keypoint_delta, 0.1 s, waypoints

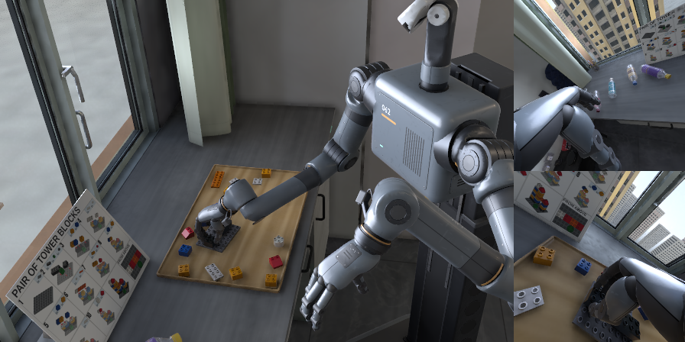R -229 1201 1354, -5 100 -1, -91 -4 40, 25, tips 17 26 123, 25 68 125, 6 68 124, -14 43 56. L 90 816 732, 0 100 0, 91 0 42, 96, tips 17 13 122, 29 -106 123, 6 -107 125, -18 -107 121. Base. Camera 1240, -4 58 82, 100 7 0

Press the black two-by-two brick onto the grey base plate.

R501515500487498507513500495t504532488i499482495m500484494r500500500 L498501501 B500500500
